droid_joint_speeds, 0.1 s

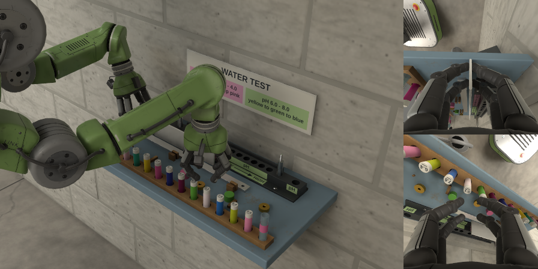R joints 18 -35 76 65 148 122 0, 457 -271 91, 18 13 -98, -54 84 1, 23, tips 19 -19 146, 18 20 147, -18 19 147, -18 -19 146. L joints -2 15 30 50 164 114 -34, 576 86 25, 0 -37 -93, 100 0 0, 0, tips 18 6 146, 18 -8 146, -18 -7 146, -18 6 146. Torso joints 791. Base. Camera -230 -861 770, 63 56 -54, 66 -75 1

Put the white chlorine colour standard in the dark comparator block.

[0.10, 0.03, -0.23, 0.03, 0.16, -0.27, 0.13, 0.82, 0.000, 0.000, 0.000, 0.000, 0.000, 0.000, 0.000, 0.000, 0.000, 0.000, 0.000, 0.000, 0.00, 0.01, 0.00, -0.01, 0.00, 0.00, 0.00, 1.00, 0.000, 0.000, 0.000, 0.000, 0.000, 0.000, 0.000, 0.000, 0.000, 0.000, 0.000, 0.000, 0.000, 0.000, 0.000, 0.00]
